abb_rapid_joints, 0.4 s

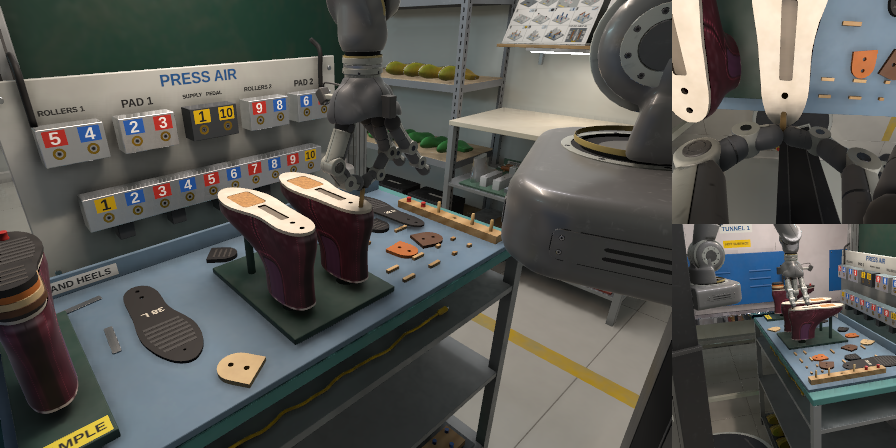R joints 5 13 -4 136 -8 36 90, 418 -58 231, 0 0 -100, -34 -94 0, 0, tips 0 -13 159, 30 125 157, 0 9 161, -30 122 160. Torso joints 850. Base. Camera 108 547 479, 47 -78 -42, -86 -51 -2
MoveAbsJ [5.0,13.0,-4.4,135.8,-7.6,36.4,89.6], vmax, fine, tool0;
g_MoveTo 0.0;
Set_thumb [0.0,-13.2,158.7];
Set_index [30.3,124.6,157.0];
Set_middle [0.0,9.1,160.7];
Set_ring [-30.3,121.8,159.6];
Set_torso [849.7];
Set_base [0.0,0.0,0.0];

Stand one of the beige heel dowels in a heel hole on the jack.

MoveAbsJ [5.1,13.5,-4.4,135.4,-7.5,36.2,89.5], vmax, fine, tool0;
Set_thumb [0.0,-10.1,156.7];
Set_index [30.3,120.6,160.0];
Set_middle [0.0,3.7,157.7];
Set_ring [-30.3,122.2,158.7];
Set_base [-0.1,0.0,0.0];
